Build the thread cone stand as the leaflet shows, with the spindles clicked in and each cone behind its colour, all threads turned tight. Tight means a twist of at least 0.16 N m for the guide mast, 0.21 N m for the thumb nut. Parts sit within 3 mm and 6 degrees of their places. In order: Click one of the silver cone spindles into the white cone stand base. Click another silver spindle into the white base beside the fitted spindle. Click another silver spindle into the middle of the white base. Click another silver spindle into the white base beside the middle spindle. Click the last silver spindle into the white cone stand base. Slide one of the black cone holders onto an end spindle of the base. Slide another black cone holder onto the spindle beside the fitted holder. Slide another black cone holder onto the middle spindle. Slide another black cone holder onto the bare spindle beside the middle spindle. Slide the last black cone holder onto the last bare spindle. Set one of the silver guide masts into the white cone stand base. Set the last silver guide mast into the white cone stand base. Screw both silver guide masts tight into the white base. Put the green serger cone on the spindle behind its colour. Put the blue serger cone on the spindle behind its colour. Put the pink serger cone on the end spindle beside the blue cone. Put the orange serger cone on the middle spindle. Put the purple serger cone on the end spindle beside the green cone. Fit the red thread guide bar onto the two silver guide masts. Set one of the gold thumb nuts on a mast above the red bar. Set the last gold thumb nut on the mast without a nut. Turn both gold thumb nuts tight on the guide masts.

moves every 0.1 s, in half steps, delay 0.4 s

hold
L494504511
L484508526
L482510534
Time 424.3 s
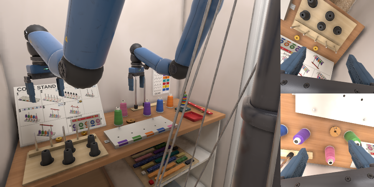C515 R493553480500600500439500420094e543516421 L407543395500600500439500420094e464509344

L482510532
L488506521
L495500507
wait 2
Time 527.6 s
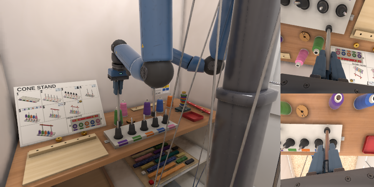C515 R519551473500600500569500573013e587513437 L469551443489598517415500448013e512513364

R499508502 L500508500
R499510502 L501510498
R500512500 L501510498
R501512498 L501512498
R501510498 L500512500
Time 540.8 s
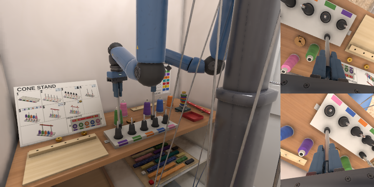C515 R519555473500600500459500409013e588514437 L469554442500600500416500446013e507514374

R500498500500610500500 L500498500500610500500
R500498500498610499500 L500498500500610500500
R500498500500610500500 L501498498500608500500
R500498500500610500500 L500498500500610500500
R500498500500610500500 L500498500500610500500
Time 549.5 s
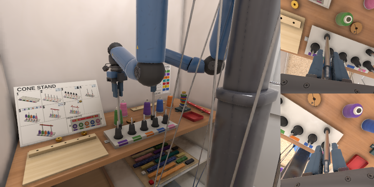C515 R519555474500600500526500596023e588513437 L469554442500600500575500566022e507514374

R500500500500400500500 L500500500500402500500
R500500500500400500500 L500500500500400500500
R500502500500400500500 L500500500500400500500
R501502498500400500500 L501502498500400500500
R501500498500400500500 L501502498500398500500
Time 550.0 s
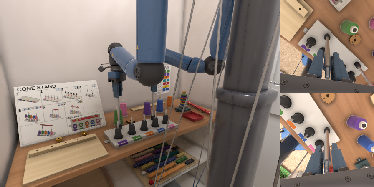C515 R519555474500600500467500594023e588513437 L469555442500600500525500597022e507514374

R500500500500400500500 L500500500500400500500
R500500500500400500500 L500500500500400500500
R500500500500400500500 L500500500500400500500
R500500500500400500500 L500500500498400499500
R500500500500400500500 L500500500500400500500
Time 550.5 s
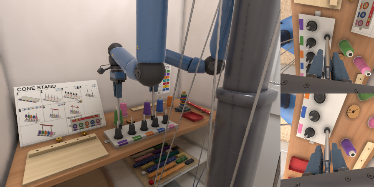C515 R519555473500600500404500529023e588514437 L469555442500600500436500577022e507514374

R500502500500408500477 L500500500500408500478
R500500500500442500500 L502500501500442500500
L500500500
hold
L501500498500500500500
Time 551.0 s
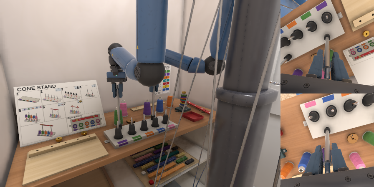C515 R519556473500600500420500439023e588514437 L469555442500600500400500494022e507514374

hold
R500500500500506500500 L500500500500506500500
R500498500500542500500 L500498500500542500500
R500496500500580500500 L501496498500580500500
R500494500500596500500 L501494498500598500500
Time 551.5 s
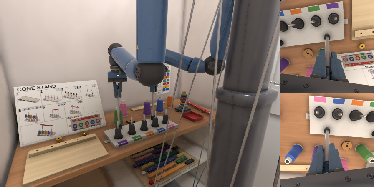C515 R519556473500600500432500427013e588514437 L469555442500600500403500477013e507514374

R500492500500600500500 L500492500500600500500
R500492500500600500500 L501492498500600500500
R500492500500600500500 L501492498500600500500
R500492500500600500500 L500492500500600500500
R500492500500600500500 L500492500500600500500
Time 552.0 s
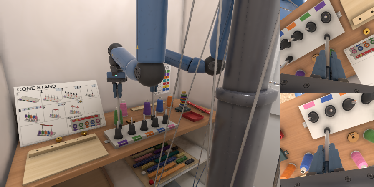C515 R519556473500600500403500477013e589514436 L469555442500600500406500535013e507514374

R500492500500600500500 L501492498500600500500
R500492500500602500500 L501492498500602500500
R500492500500602500500 L501492498500602500500
R500492500500602500500 L501492498500602500500
R500492500500602500500 L501492498500602500500
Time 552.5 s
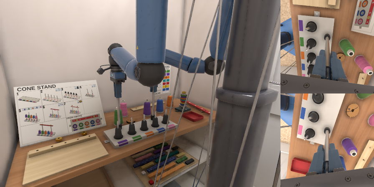C515 R519556473500600500424500565013e588514437 L469555442500600500473500596013e507514374

R500492500500596500500 L500494500500596500500
R500494500500560500500 L500494500500560500500
R500494500500522500500 L501494498500522500500
hold
hold
